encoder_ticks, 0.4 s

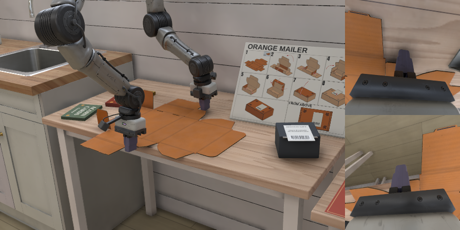R joints -12 52 -61 95 16 -50 -3, 104 -354 797, -4 -9 -99, -90 44 0, 0. L joints -1 1 -43 74 -6 -74 -72, 287 29 802, 5 9 -99, 90 -44 0, 0. Torso joints 618. Base. Camera 572 -1533 1395, -24 90 -36, 97 24 -6
1913,2635,1355,3124,2225,1479,2009,0,2040,2056,1562,2885,1980,1201,1232,0,618,0,0,2048

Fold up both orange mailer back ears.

1907,2671,1367,3236,2228,1422,2029,0,2019,2052,1553,2977,1984,1127,1233,0,618,0,0,2048
